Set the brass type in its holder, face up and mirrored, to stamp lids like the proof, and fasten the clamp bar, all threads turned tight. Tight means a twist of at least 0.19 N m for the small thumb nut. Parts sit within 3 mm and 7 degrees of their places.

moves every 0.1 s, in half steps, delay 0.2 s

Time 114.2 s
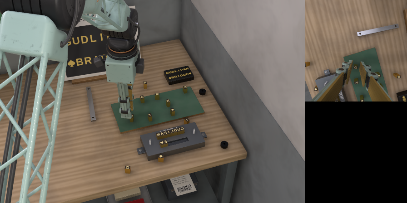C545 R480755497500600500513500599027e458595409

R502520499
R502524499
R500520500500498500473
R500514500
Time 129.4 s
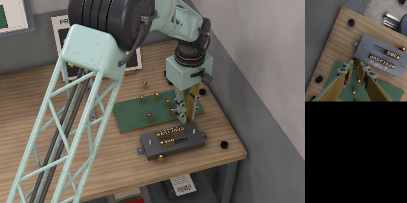C545 R529761495500600500417500444021e486606410

hold
R500500500500500500479
hold
hold
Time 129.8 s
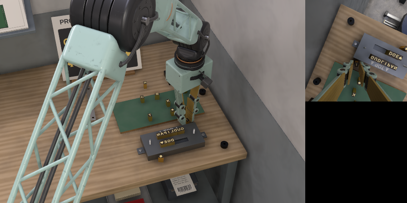C545 R529763495500600501417500444021e487607411

hold
hold
hold
R500498500
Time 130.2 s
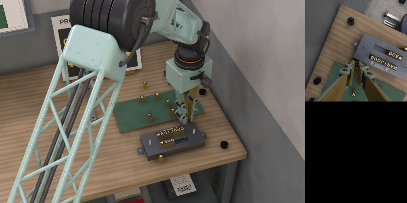C545 R529763495500600501417500444010e487607411

R500486500
R499470503
R501446516
R502434535
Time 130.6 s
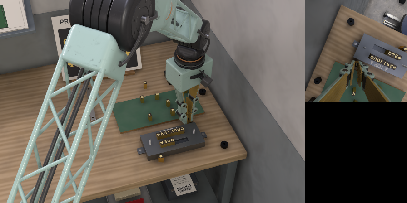C545 R529761495500600501417500444010e486607410

R505452560497500499500
R506486576
R505514567
R502522545
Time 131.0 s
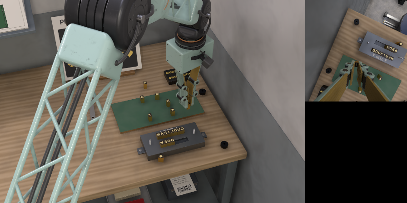C545 R530750504500600500417500444010e485606411

R500530524
R500534510
R501532502
R502526499
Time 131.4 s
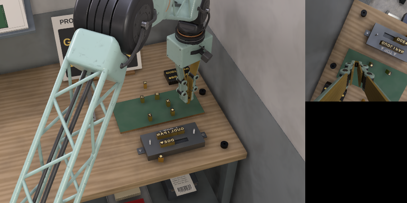C545 R530755513500600499417500444010e486615419

R500518500
R500512500
hold
R500502500
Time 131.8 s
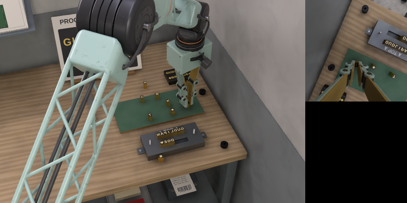C545 R530760513500600500417500444010e487617420

hold
hold
R500502500500500500510
hold
hold
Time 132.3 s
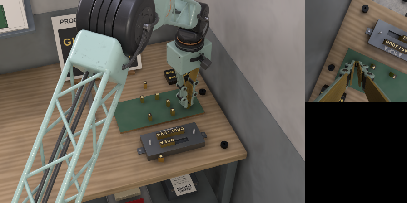C545 R530761513500600500417500444010e487617420

hold
R500490500500498500500
R501476502500496500500
R503466501500478500506
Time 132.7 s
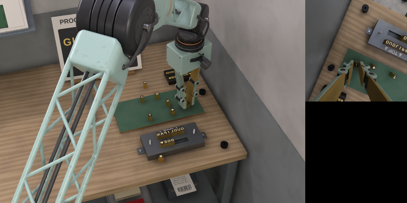C545 R530761513500600500417500444020e487617420

R504468502500448500500
R504478499498426501500
R506488501498420501500
R506496501500420500500
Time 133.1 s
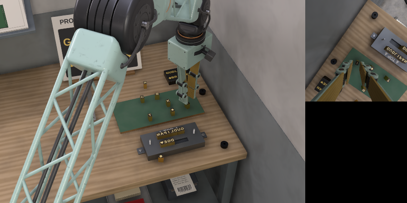C545 R531754513501600500435501424026e486615418

R506498501500420500500
R506498501500418500500
R507502503500418500500
R506504501500418500500
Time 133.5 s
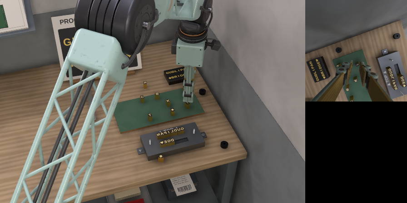C545 R532753513500600500490500400026e487615418

R506508501500424500500
R504510499500444500500
R503510501500466500500
R501506502500484500500
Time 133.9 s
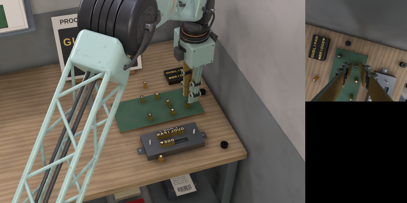C545 R533754513500600500547500412026e488616419

R500500500
hold
hold
R500510500
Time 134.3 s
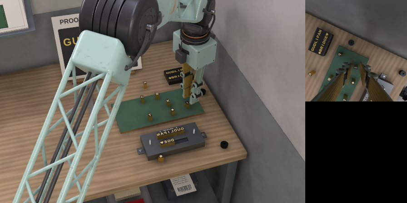C545 R534755513500600500556500417026e488617419

R500520500
R500526500
R500522500
R500512500
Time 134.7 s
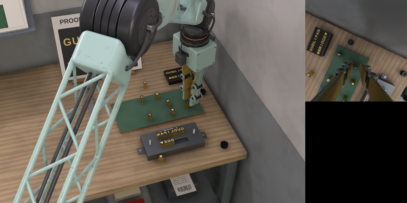C545 R534758513500600500556500417026e488617419

hold
R500500500
R500500500500500500474
hold
R500500500
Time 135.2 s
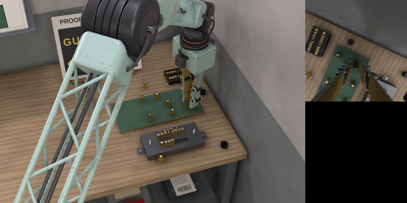C545 R534760513500600500556500417026e489619420

hold
hold
hold
R500492500
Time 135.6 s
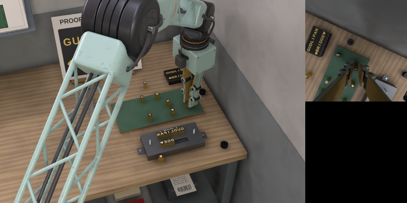C545 R534760513500600500556500417015e489619420

R500476500
R497458485500504500500
R489446459500508500500
R483454429500514500500
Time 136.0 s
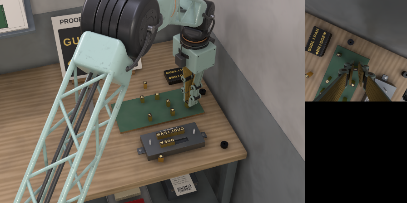C545 R534758513500600500556500417015e488618420

R477476407498518501500
R476496395497520502500
R474500392497520502500
R475500396496520501500
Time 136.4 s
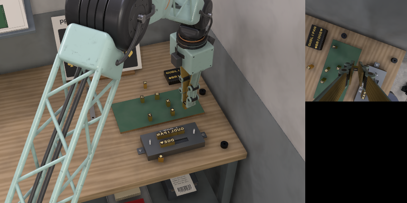C545 R530750500501600502548501412015e485604408

R476502405494518502500
R482506425494514502500
R489510449495510503500
R495510475
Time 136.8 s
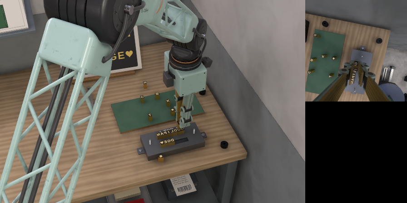C545 R525750478501600502534502406015e481591395

R499508491
R500502500497500499500
hold
R500500500
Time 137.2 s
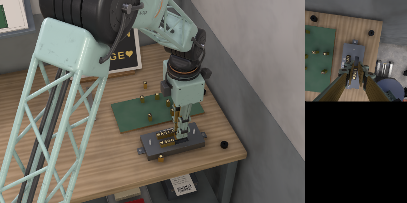C545 R523752471500600500530500405015e481589392

R500502500
R500506500497500499500
R500512500
R497522499
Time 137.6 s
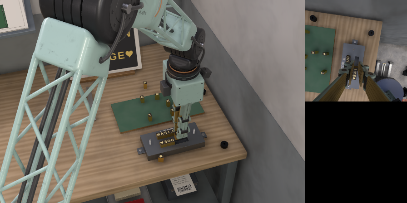C545 R523752471500600500530500405015e481589393

R499522498
R500520500
R499512498
R497510499
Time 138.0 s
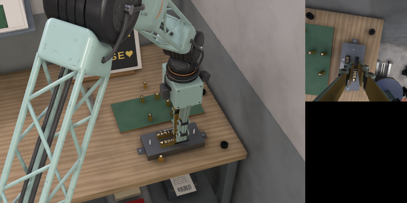C545 R523756471500600498530498405015e481591395

R497508499
R499508498
R499506498
hold
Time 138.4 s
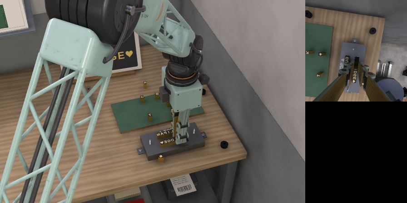C545 R522758470500600498530498405015e482592396

R500502500
hold
hold
R500502500500500500510
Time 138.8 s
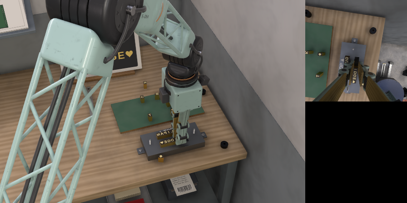C545 R522759470500600498530498405015e482593397

R500502500500500500506
hold
hold
hold
hold
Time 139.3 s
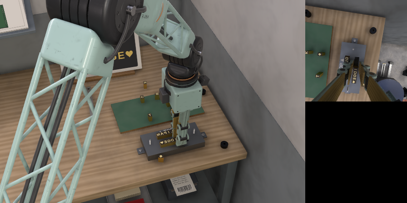C545 R522759470500600498530498405021e482593397

R500492500
R498480501
R492472520500502500505
R482472551500504500500
R472482580500506500500
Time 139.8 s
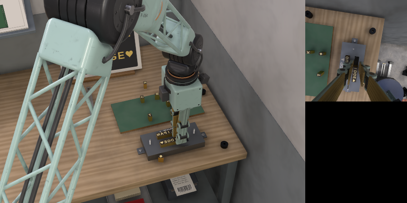C545 R522757470500600498530498405021e481592396

R467494593500508500500
R465502597502508499500
R465502597503508501500
R463500598503508501500
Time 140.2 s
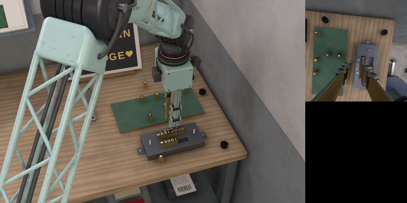C545 R516753488500600498525498403026e478596402

R466504599503508501500
R464502600504508499500
R466502599504508499500
R464502600506508501500
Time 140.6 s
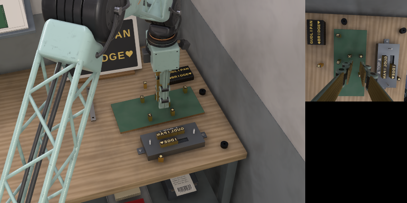C545 R509753509500600497519497402026e474606415

R464504600506508501500
R467506593506506501500
R470512584504506499500
R478518564504506499500
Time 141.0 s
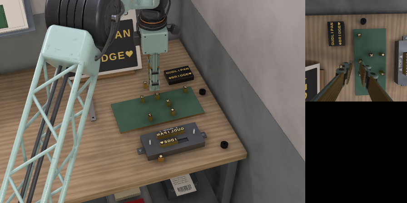C545 R501753530500600498513498401026e470618427

R486526536
R496522515
hold
hold
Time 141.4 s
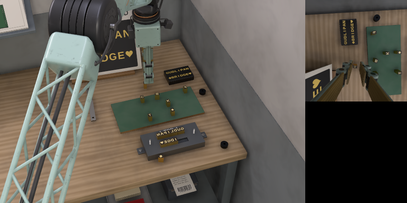C545 R497757541500600498510498401026e468629436

R502500499
hold
hold
R500508500
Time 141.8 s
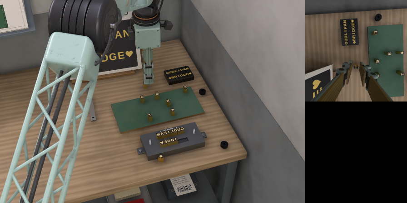C545 R497758541500600500510500401026e468629436

R500518500
R500526500
R500522500
R500514500
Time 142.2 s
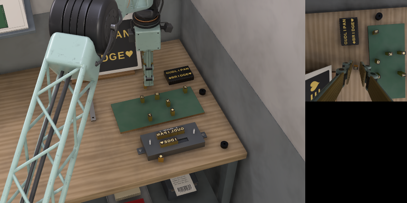C545 R497760541500600500510500401026e468630436

hold
hold
R500498500500500500474
hold
R500500500
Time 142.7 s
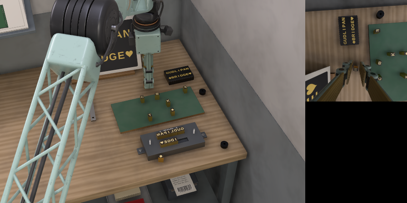C545 R497763541500600500510500401026e468631437

hold
hold
hold
R500498500
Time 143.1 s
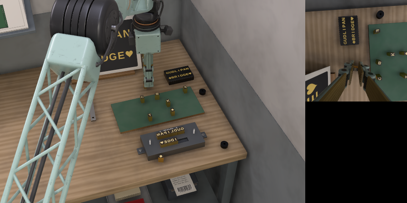C545 R497762541500600500510500401015e468631437

R500486500
R501468497
R508444483500498500500
R517432464500496500500
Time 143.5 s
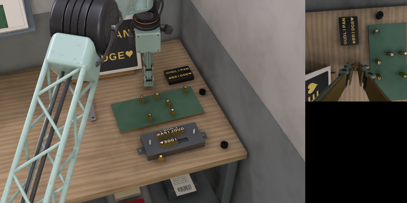C545 R497761541500600500510500401015e468631437

R528448435501494502500
R536480412498494501500
R540498400497492502500
R540498400496492501500
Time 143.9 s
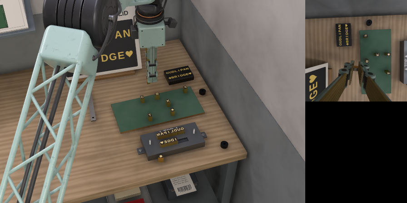C545 R501750531501600501514501401015e469619428

R543498400497492499500
R543500400497492499500
R542500398496492501500
R540500400494492499500
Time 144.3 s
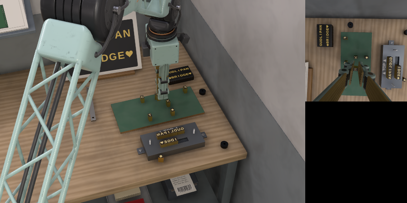C545 R510750509500600502520502402015e474605415

R541498401494492499500
R541498401496492501500
R540500410496492501500
R533504421496494501500
